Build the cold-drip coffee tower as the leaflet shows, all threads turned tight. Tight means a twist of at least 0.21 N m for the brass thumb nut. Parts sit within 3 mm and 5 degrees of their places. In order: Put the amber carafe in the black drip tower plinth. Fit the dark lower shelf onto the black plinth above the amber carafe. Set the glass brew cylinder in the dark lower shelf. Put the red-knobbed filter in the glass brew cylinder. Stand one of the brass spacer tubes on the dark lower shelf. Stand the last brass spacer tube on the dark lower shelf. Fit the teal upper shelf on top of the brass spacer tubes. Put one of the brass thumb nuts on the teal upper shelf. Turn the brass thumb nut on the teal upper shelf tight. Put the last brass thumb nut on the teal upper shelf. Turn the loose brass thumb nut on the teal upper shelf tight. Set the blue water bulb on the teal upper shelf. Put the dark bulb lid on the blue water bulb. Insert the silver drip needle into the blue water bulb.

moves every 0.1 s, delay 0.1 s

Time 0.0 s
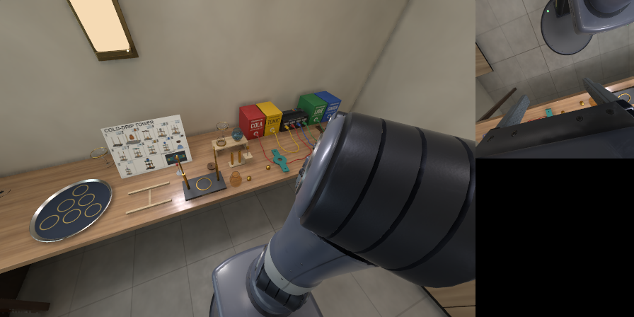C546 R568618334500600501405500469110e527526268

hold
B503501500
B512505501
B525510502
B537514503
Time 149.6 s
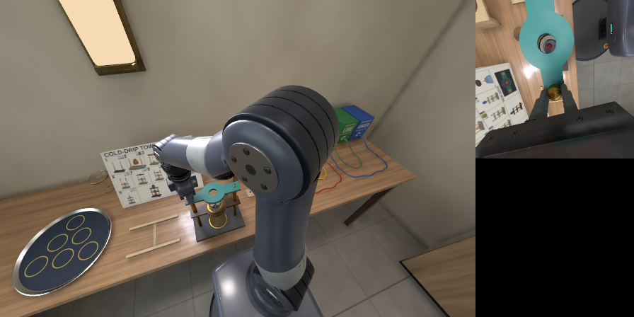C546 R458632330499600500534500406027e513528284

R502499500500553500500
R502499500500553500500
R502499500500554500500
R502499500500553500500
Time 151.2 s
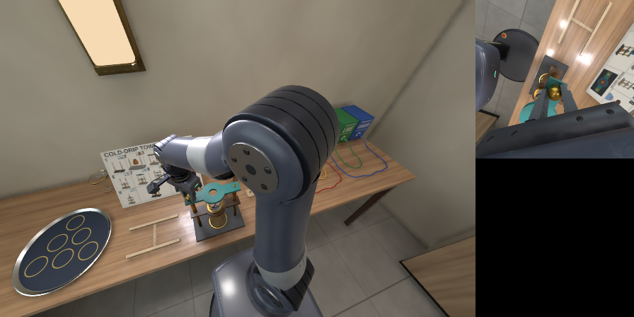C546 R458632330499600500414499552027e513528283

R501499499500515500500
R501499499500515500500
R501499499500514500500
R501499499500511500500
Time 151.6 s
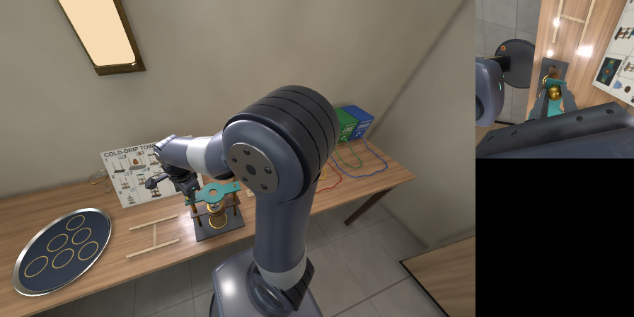C546 R458632330499600500428499569027e513528283

R501499500500500500500
hold
hold
hold
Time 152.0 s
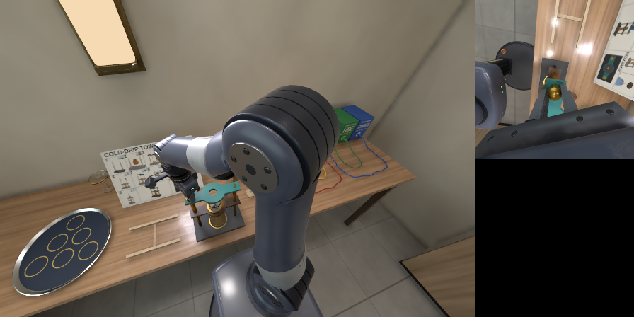C546 R458632330499600500430499571027e513528284

hold
R501499500500500500500
R501499500500507500500
R501499500500514500500
R501499500500512500500
hold
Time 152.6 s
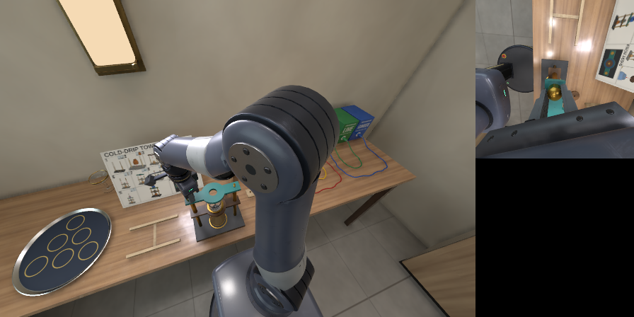C546 R458632330499600500438499579027e513528284

hold
R501499500500502500516
hold
hold
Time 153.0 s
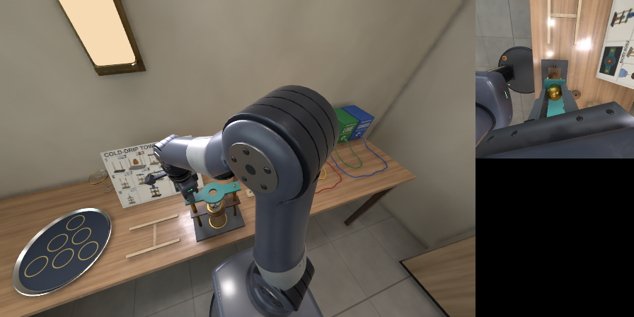C546 R458632330499600500440499580033e513528284

hold
hold
hold
R501487499
R503475500500499500500
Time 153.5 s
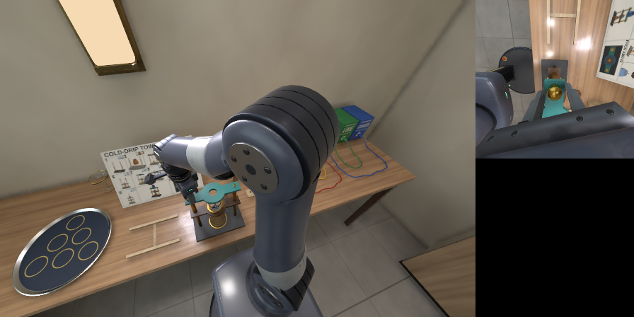C546 R458632330500600500441500581043e513528284

R516470505500496500500
R531474510500492500503
R543484514500490500500
R549495515500488500500
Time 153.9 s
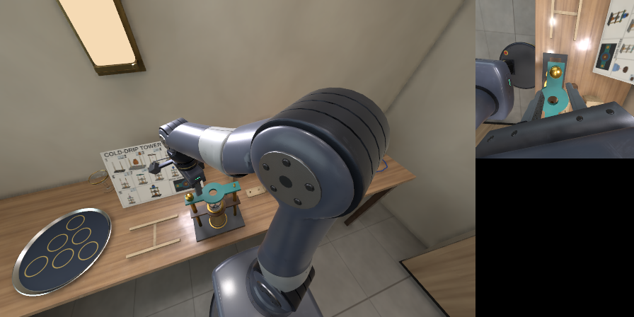C546 R467620333499600501435499576046e520527278

R551500516499487500500
R552500516499487500504
R552500517500487499500
R552501517501487499500
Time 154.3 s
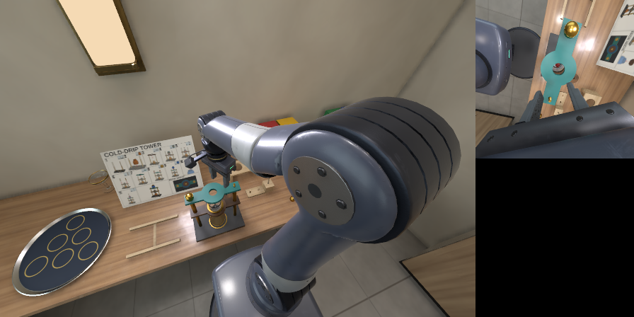C546 R489620340498600500422499562050e526526273

R552504517500487499500
R551508516500487499500
R549515516500486499500
R548521515500486499503
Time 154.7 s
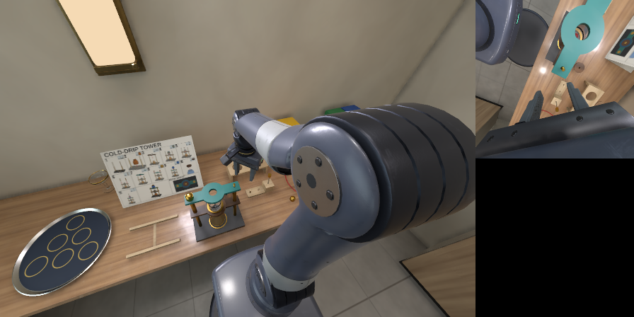C546 R511622347499600500411499545050e528526273

R544527514500486500500
R541532514500486500500
R538536513500486499500
R537539512500487499500
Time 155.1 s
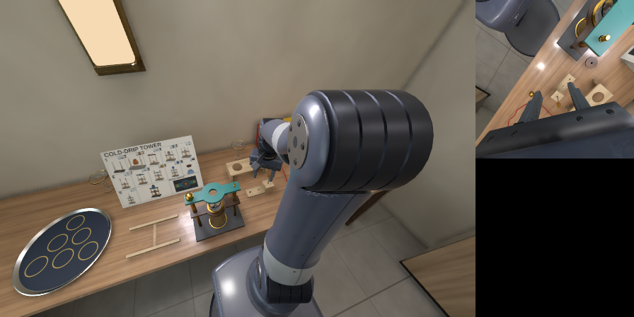C546 R530634353499600500403499526053e528527282

R536540511501487499500
R535539511501487500500
R535539511500487500500
R535540512500487499500
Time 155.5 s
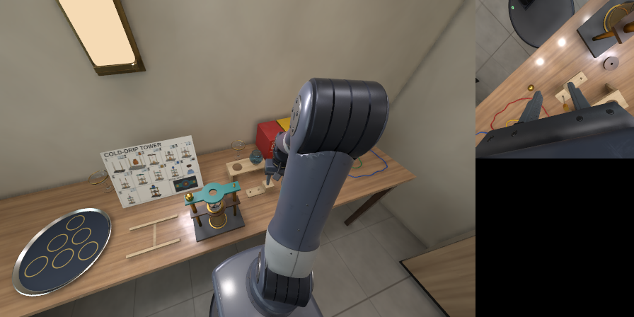C546 R545651358499600500400499507053e533531298

R535540512501487499500
R534539511501487500500
R534539511500487500500
R534539512500488499500
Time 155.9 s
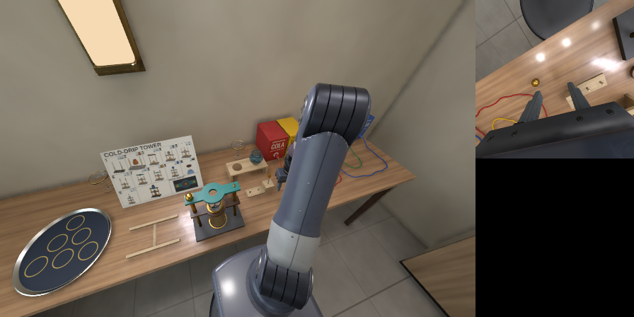C546 R560669362499600500401499487053e543539315

R533537511501488499500
R530535509501489500500
R520528506500493500500
R510520503500496499500
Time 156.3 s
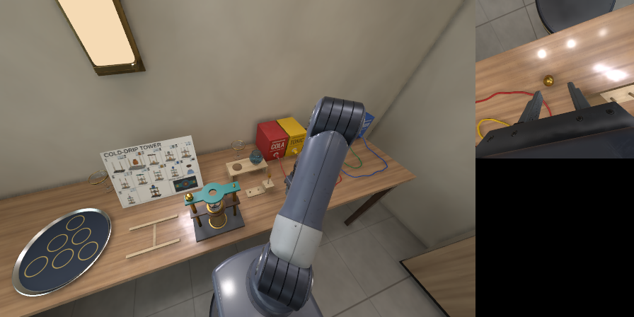C546 R574684367499600500404499471053e554552327

R503510501
hold
hold
R500499499
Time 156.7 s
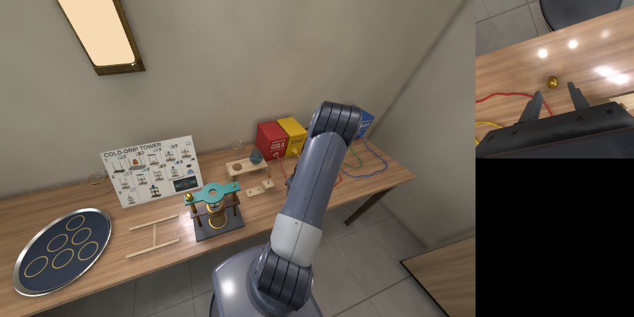C546 R575688367500600500405500468053e557556331

hold
hold
hold
hold
hold
R499499499
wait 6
R501507499501500501500
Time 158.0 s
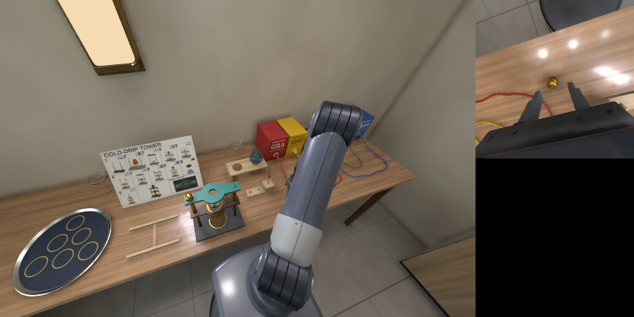C546 R575688367500600500405500468053e557556331

R503515498
R504519498
R502519498501500500488
R501516498
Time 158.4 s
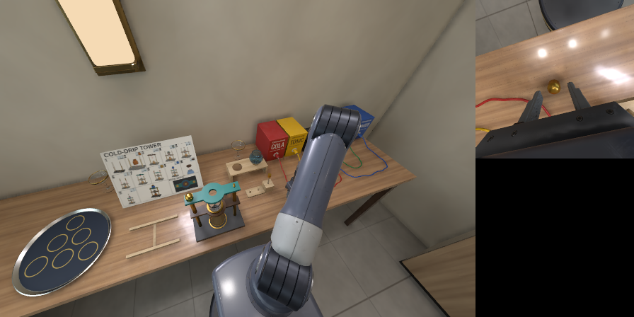C546 R576695367499600501405500468053e559559333

R500510499
R500505500
hold
hold
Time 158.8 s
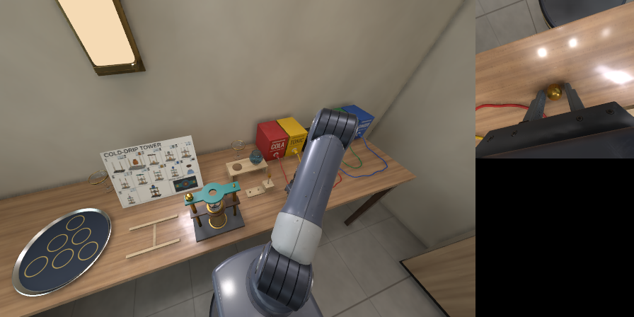C546 R577699367499600501405500468041e561563335

R500499499500500500474
hold
hold
hold
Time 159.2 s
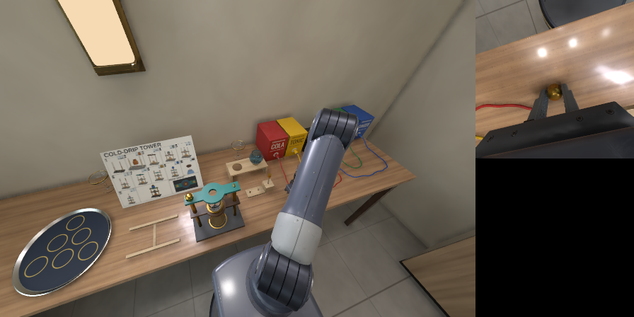C546 R577699366499600501405500468028e561563335

hold
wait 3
R498484499
R494469498500498500500
R483460494500492500500
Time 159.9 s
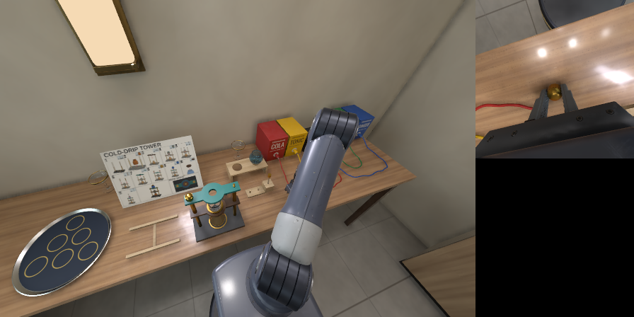C546 R576696366499600501405500469027e560561334

R472459490500487500500
R465460489500484500500
R462462488500483500500
R461463487500483500500
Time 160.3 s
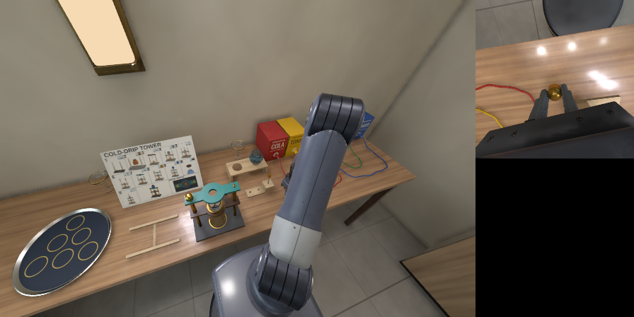C546 R566679363500600502412500453027e550547324

R461463487500482500500
R462463488499482501500
R462463488499483501500
R461462487500483501500
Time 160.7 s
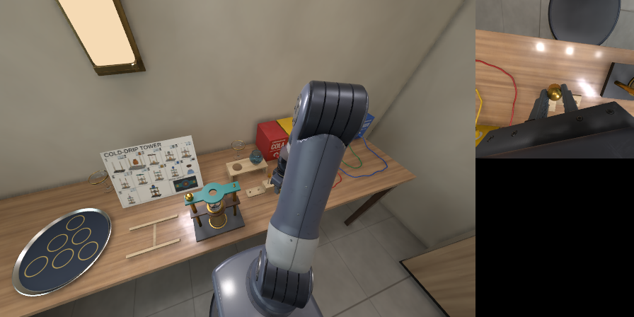C546 R549663358500600501427501431027e537536310

R461463488500482500500
R462464488500482500500
R462463489500483501500
R461462488500483501500
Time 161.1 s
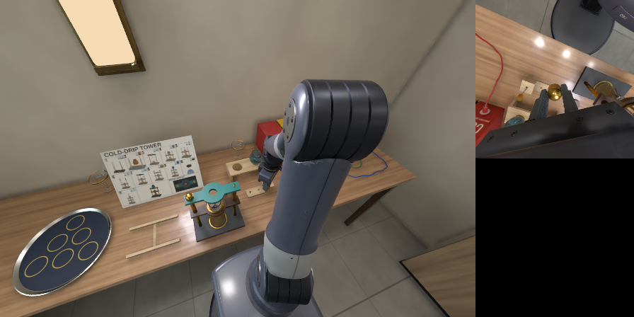C546 R532647353500600501448501415027e529529292

R461462489499483501500
R461463489499482501500
R461463489500482501500
R462464490500483501500
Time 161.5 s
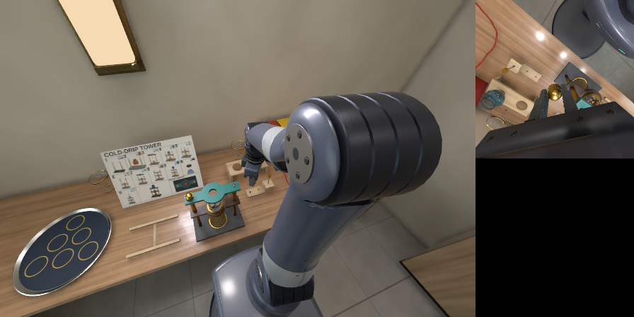C546 R515631348499600501472500404027e527526278

R465468491500484501500
R475481493500489500500
R484494496500493500500
R492500499
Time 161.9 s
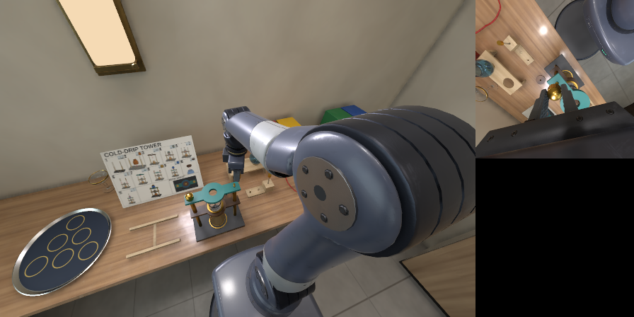C546 R501618344499600501494501400027e528526271

hold
hold
R501499500
hold
hold
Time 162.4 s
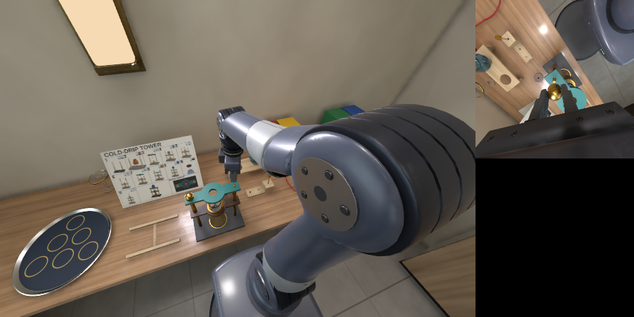C546 R498618343499600501497501400027e528526271

hold
hold
hold
R501500501
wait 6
R501507500
R501515500499500500500
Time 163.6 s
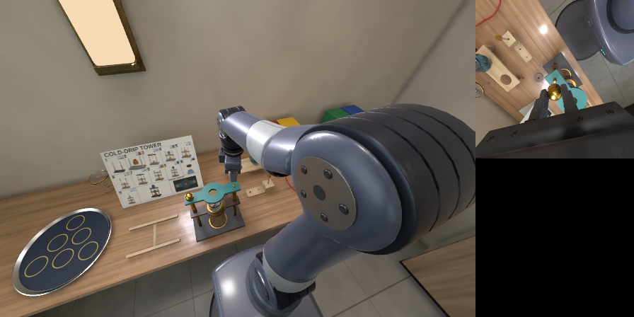C546 R498619343499600501497501400027e528526271

R501519500
R501518500
R500513499
R500509499
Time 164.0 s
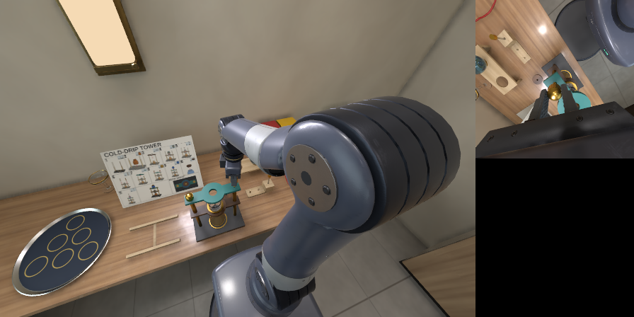C546 R499626344499600500497500400027e527526275

R501506500
R501505500
R501505500
R500505500
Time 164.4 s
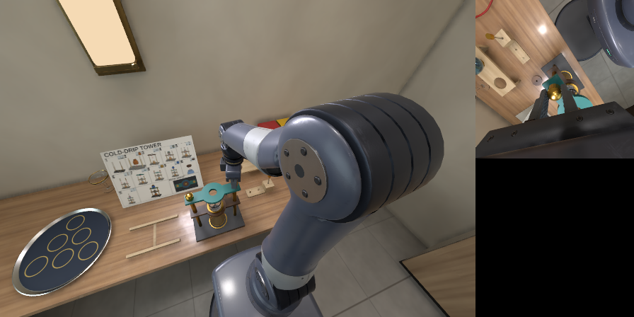C546 R499629343499600500497500400027e526526277

R500504500
R501503499
R501502499
hold
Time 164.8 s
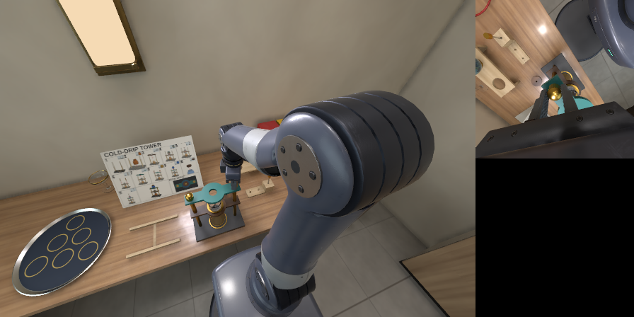C546 R499631343499600500497500400027e525526278

hold
R500500500500522500500
R500500500500544500500
R500500500500552500500
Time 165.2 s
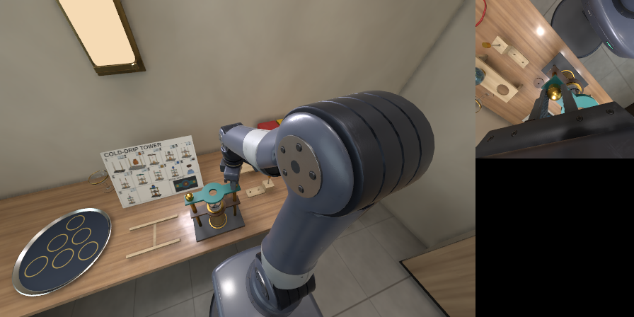C546 R499631344499600500475500403027e525526278

R500500500499552500500
R500500500499553500500
R501500500499554500500
R501500500499553500500
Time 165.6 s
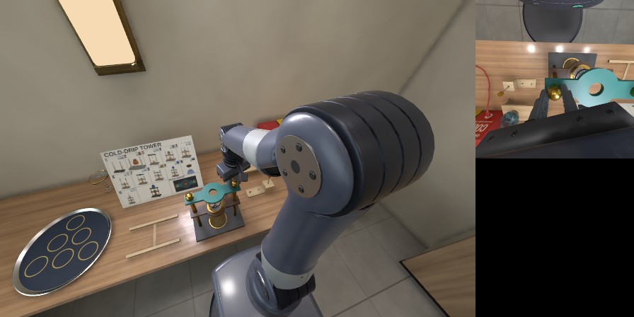C546 R499631344499600500414499449027e525526278

R501500500499553500500
R501500500499554500500
R500500500499553500500
R500500500499553500500
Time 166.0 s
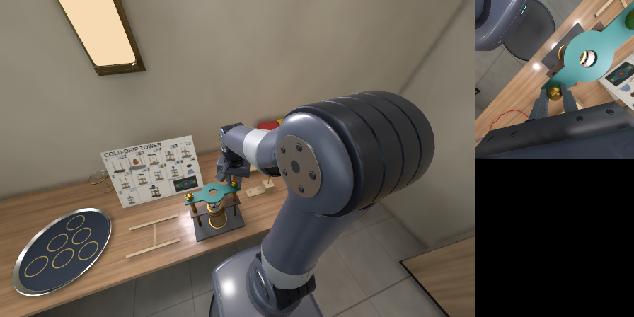C546 R499632344499600500404499526027e525526278

R501500500500553500500
R501500500500553500500
R501500500499553500500
R501500500499553500500
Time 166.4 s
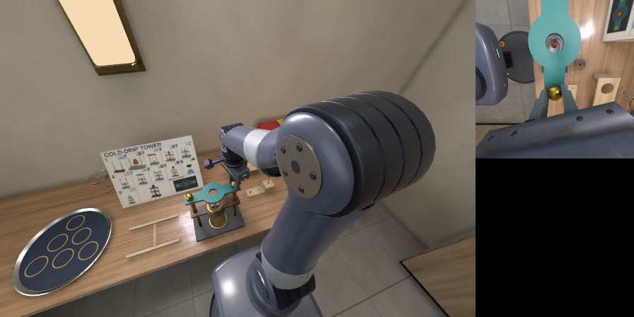C546 R499632344498600500451499587027e525526278

R501500500499552500500
R500500500499553499500
R500500500499553499500
R500500500499553500500
